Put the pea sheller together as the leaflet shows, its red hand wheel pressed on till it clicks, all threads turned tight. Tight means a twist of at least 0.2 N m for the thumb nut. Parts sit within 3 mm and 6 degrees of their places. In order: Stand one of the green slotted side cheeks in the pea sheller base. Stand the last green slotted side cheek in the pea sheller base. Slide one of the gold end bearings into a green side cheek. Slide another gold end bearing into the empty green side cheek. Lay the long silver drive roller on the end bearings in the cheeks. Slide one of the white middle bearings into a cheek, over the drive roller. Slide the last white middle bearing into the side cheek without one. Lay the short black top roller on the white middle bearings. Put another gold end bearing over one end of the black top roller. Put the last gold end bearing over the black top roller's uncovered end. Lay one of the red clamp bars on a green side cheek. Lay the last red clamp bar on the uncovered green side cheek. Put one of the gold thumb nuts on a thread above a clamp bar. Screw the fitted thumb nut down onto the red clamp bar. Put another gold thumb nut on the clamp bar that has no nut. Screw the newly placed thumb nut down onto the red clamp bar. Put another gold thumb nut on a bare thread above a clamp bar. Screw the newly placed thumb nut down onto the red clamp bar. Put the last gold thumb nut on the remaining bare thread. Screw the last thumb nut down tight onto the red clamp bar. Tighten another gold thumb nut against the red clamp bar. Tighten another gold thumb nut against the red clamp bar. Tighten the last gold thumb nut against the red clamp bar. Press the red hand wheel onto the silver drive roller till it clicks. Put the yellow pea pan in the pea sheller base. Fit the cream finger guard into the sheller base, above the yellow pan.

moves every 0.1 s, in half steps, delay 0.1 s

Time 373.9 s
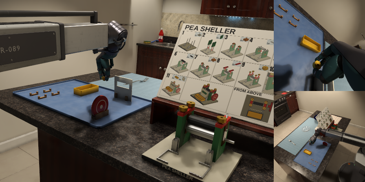C518 R474569512514599509448500585016t516533621i524567623m505562622r492529571l483529563e472520465

R580476416500520498500
R578478416500520500500
R578478414498520500500
R578478414498518500500
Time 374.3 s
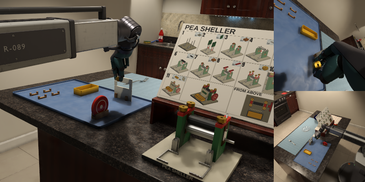C518 R491564494515599507461499592016t516533621i524567623m505562622r492529571l483529563e481516447

R578480416498518500500
R580482416498520498500
R580482414498520498500
R580480414498520500500
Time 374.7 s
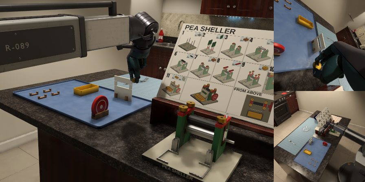C518 R506560477516599504474500597016t516533621i524567623m505562622r492529571l483529563e491513432

R580482416498520500500
R580484416498520500500
R580486414498520500500
R578486416500520500500
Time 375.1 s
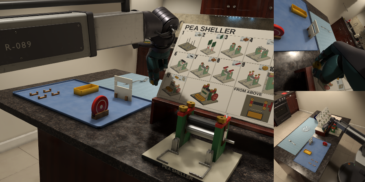C518 R523556458516599501488501599016t516533621i524567623m505562622r492529571l483529563e501509417

R578486416500520498500
R580488414498520498500
R580490414498522500500
R580492414498522500500
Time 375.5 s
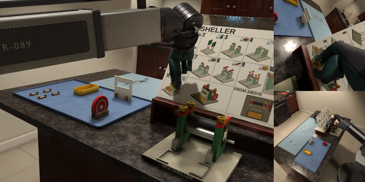C518 R539553441517599499503501600016t516533621i524567623m505562622r492529571l483529563e511507402

R578496416498524498500
R580500414498524498500
R578508416498526500500
R574516420500528500500
